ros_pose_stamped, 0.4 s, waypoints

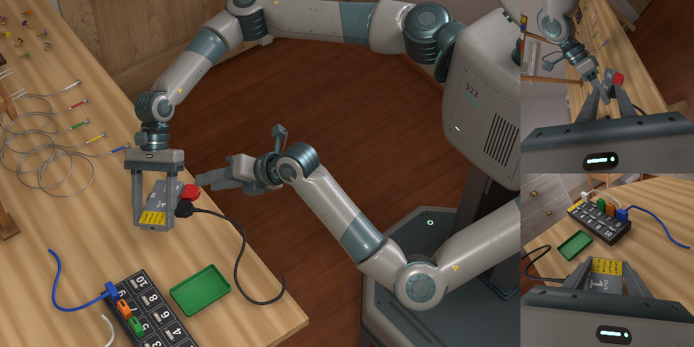R 749 -386 75, 47 55 -69, 56 -79 -24, 70. L 625 -337 171, 39 -68 -62, -68 23 -69, 37. Camera 1209 586 1614, -38 -48 -79, -78 63 -1
right_pose: {position: {x: 0.7489, y: -0.3861, z: 0.0750}, orientation: {x: -0.889, y: -0.234, z: -0.325, w: 0.223}}
right_gripper: {position: 0.0696}
left_pose: {position: {x: 0.6252, y: -0.3369, z: 0.1708}, orientation: {x: -0.439, y: 0.784, z: -0.438, w: 0.006}}
left_gripper: {position: 0.0367}

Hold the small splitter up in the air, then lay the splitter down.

right_pose: {position: {x: 0.7495, y: -0.3876, z: 0.0361}, orientation: {x: -0.871, y: -0.298, z: -0.366, w: 0.134}}
right_gripper: {position: 0.0595}
left_pose: {position: {x: 0.6272, y: -0.3288, z: 0.1405}, orientation: {x: -0.582, y: 0.681, z: -0.440, w: -0.058}}
